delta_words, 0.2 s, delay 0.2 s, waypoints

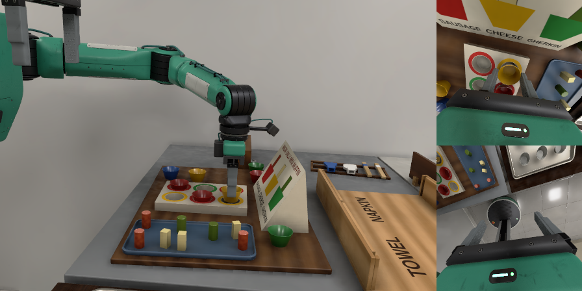R -246 21 565, 0 100 0, -18 0 -98, 110. L 44 321 847, 0 100 -1, -1 -1 -100, 49. Base. Camera 386, 1 25 97, 100 -4 0

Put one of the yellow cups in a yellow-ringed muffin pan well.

R right 1 away 1 L down 16 near 1 ccw 1 open 8 B501500500
